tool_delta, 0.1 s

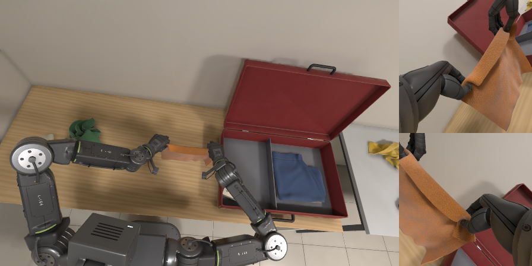R 149 878 357, -7 93 37, -18 -38 91, 1, tips 11 37 102, 14 50 105, 3 50 105, -11 44 102, -23 45 92. L -49 877 371, 22 93 31, -55 38 -75, 0, tips 17 -39 101, 13 -52 106, 3 -47 105, -11 -43 102, -23 -44 92. Base. Camera 1965, 11 89 45, 99 -12 0

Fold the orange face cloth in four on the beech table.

R499500500500500500499t506525486i503482493m502491496r500500500l500500500 L498501501500500499500t500478487i504522491m501507497r500499499l500500500 B500500500
